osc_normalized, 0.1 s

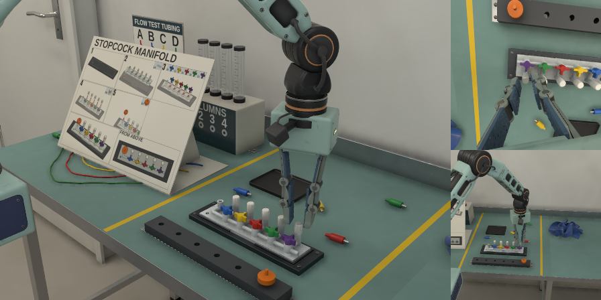R 451 -322 81, -1 0 -100, -34 94 1, 22. Base. Camera -179 -740 520, 67 62 -40, 68 -73 -1

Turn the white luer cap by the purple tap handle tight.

[0.002, -0.001, 0.001, 0.004, -0.003, 0.314, 0.68, 0.000, 0.000, 0.000]
